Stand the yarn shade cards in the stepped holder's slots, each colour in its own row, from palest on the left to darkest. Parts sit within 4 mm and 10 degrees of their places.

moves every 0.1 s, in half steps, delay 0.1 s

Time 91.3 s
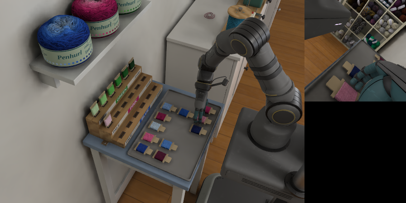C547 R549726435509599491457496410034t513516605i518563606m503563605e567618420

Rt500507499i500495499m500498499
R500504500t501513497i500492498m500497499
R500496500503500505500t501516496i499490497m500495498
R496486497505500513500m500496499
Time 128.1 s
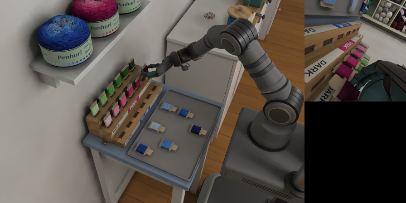C547 R492700477413533537460499408030t513518604i518560605m504561605e563627432

R492512507t501512497i499492498
Rt501510498i500493499m500497499
R500502500502500503500
R500500500i500493499
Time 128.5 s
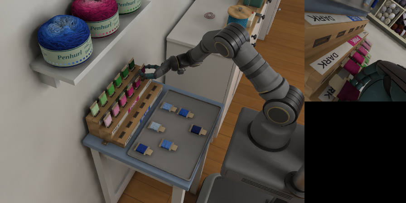C547 R490702480410519539460499408030t513518604i517560605m504561605e561633436

Rt500511498
hold
R500502500
R502504499
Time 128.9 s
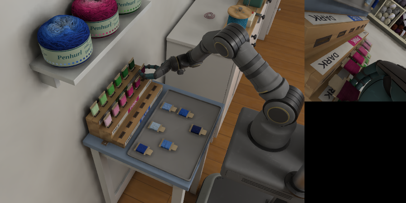C547 R490702479410518539460500408030t513518604i518560605m504561605e561633436

R503506498
R503508501
hold
R501506502
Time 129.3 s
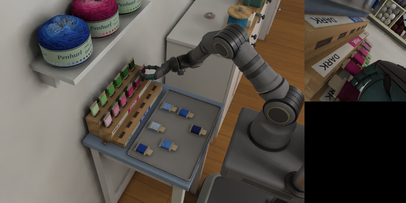C547 R490703479410518539460500408030t513518604i518560605m504561605e561633436

R500506500
R500508500t501510499
R500508500
hold
